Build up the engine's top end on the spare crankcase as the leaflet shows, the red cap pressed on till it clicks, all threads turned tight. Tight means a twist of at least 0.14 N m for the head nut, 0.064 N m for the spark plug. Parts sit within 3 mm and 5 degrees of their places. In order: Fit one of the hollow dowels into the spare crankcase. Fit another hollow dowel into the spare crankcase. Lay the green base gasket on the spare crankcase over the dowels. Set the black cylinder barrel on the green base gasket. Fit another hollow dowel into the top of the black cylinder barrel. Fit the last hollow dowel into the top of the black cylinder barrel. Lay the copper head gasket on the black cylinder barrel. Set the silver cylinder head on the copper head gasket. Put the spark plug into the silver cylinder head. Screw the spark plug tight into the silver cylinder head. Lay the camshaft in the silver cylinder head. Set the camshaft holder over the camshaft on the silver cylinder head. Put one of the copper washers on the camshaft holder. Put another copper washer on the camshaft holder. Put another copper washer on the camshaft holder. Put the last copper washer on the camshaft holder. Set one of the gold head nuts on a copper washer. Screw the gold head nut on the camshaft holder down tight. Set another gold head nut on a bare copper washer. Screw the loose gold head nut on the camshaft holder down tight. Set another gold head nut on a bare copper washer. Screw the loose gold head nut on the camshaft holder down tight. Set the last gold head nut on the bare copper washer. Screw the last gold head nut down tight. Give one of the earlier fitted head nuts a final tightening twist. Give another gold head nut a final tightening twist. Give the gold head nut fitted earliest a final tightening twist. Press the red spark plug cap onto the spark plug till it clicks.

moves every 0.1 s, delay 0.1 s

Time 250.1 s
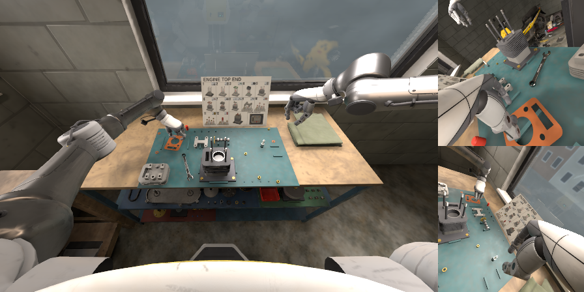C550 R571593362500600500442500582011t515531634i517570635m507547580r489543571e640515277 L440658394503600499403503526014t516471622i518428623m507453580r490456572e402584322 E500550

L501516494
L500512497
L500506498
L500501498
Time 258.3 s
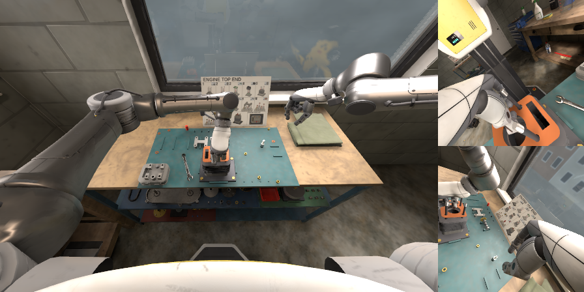C550 R570593362500600500442500582011t515531634i517570635m507547580r489543571e640515277 L495631341496600497509504600003t517462623i519435625m507451567r489453560e426566335 E500550

L499506499t505472486
L499504499t505472486
Lt504477489i505523486
Lt504480491i504520488
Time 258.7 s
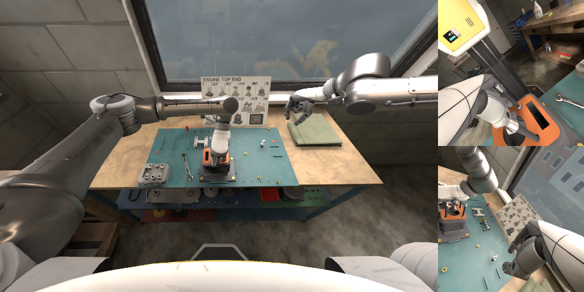C550 R570593362500600500442500582011t515531634i517570635m507547580r489543571e640515277 L495634341496600497509504600003t517462623i519435625m507451567r489453560e426567335 E500550

hold
Lt504477489i505523486
Lt504474487i505525484
Lt504472485i506527482
L499500499t504476489i505523486
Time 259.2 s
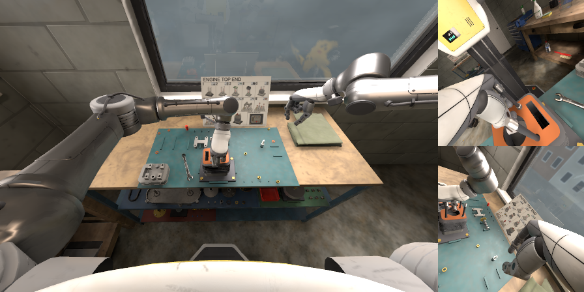C550 R570593362500600500442500582011t515531634i517570635m507547580r489543571e640515277 L495634341496600497509504600003t517462623i519435625m507451567r489453560e426567335 E500550

Lt504478490i504522487
Lt504479490i504520488
Lt504477489i505523486
Lt504474487i505525484
Lt503479490i504521488
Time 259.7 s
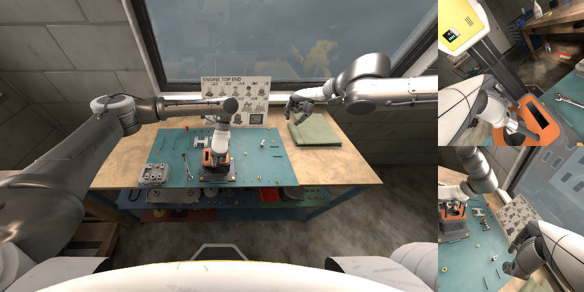C550 R570593362500600500442500582011t515531634i517570635m507547580r489543571e640515277 L495634341496600497509503600003t517462623i518435625m507451567r489453560e426567335 E500550

Lt501493498i501507497
Lt500501500i499500500
Li499499500
Lt500502500i499498500
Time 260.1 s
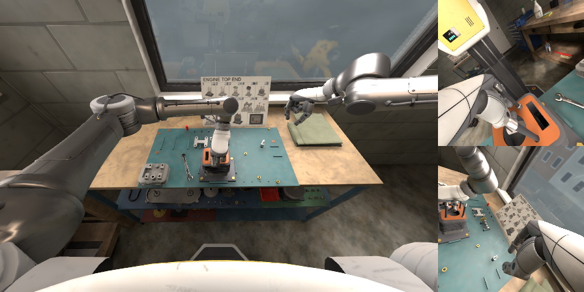C550 R570593362500600500442500582011t515531634i517570635m507547580r489543571e640515277 L495634341496600497509503600004t517463623i519435625m507451567r489453560e426567335 E500550

L499499499
Lt499503500i499496500
Lt499507499i499494499m500501504r500502503
Lt499509499m500502507r500501505
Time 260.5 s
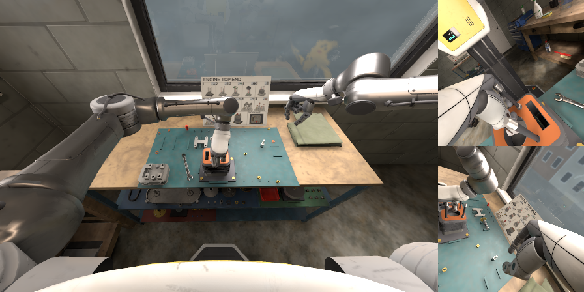C550 R570593362500600500442500582011t515531634i517570635m507547580r489543571e640515277 L495634341496600497509504600007t517465623i518432625m507451567r489453560e426567335 E500550

Lt499508498m500501509r500503510
Lt500502499m500501508r500501508
Lt500499500r500500508
L499498499m500500503r500501507
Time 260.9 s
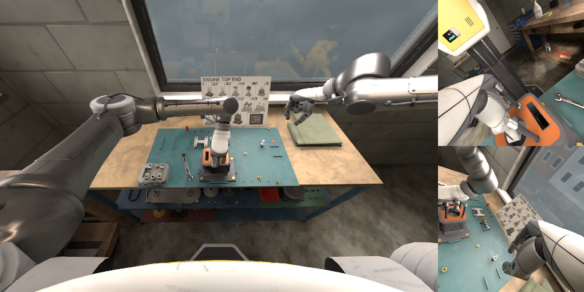C550 R570593362500600500442500582011t515531634i517570635m507547580r489543571e640515277 L495634342496600497509503600016t516473622i517427624m507453578r489456570e426567335 E500550

L499493499r500501502
L498486499t500499500r500501499
L498475499m500500501
L499466498
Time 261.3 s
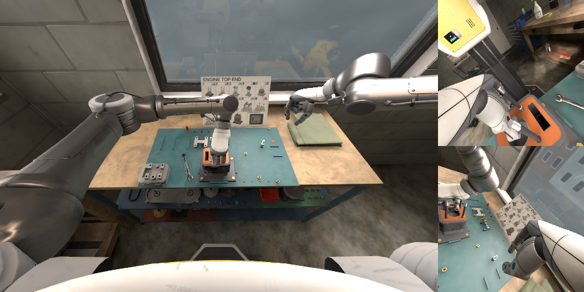C550 R570593362500600500442500582011t515531634i517570635m507547580r489543571e640515277 L495630342496600497509503600015t516471622i517427624m507453579r489457572e425564335 E500550

L500462498e500478503
L499464499e501476503
L499471499e502484502
L499481499e502491501
